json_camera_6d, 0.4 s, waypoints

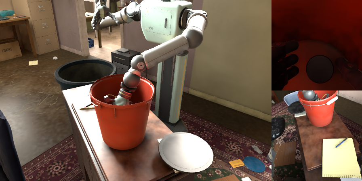R -184 -412 1267, 24 85 -47, -97 18 -17, 126, tips 0 -75 145, 23 74 147, 0 74 147, -23 74 147. L -113 159 971, -41 90 16, -48 -36 80, 57, tips 0 38 145, 23 -36 147, 0 -36 146, -23 -36 147. Camera 697, 1 -87 -50
{"right": {"position": [-0.184, -0.412, 1.267], "rotation": [0.059, -0.496, -0.866, -0.970, 0.178, -0.168], "gripper": 0.126, "thumb": [0.000, -0.075, 0.145], "index": [0.023, 0.074, 0.147], "middle": [0.000, 0.074, 0.147], "ring": [-0.023, 0.074, 0.147]}, "left": {"position": [-0.113, 0.159, 0.971], "rotation": [-0.775, -0.250, -0.580, -0.483, -0.357, 0.799], "gripper": 0.057, "thumb": [0.000, 0.038, 0.145], "index": [0.023, -0.036, 0.147], "middle": [0.000, -0.036, 0.146], "ring": [-0.023, -0.036, 0.147]}}

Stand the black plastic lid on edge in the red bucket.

{"right": {"position": [-0.184, -0.412, 1.267], "rotation": [0.060, -0.496, -0.866, -0.970, 0.176, -0.168], "gripper": 0.126, "thumb": [0.000, -0.075, 0.145], "index": [0.023, 0.074, 0.147], "middle": [0.000, 0.074, 0.147], "ring": [-0.023, 0.074, 0.147]}, "left": {"position": [-0.091, 0.036, 0.901], "rotation": [-0.657, -0.270, -0.704, -0.592, -0.394, 0.703], "gripper": 0.056, "thumb": [0.000, 0.038, 0.145], "index": [0.023, -0.036, 0.147], "middle": [0.000, -0.036, 0.146], "ring": [-0.023, -0.036, 0.147]}}
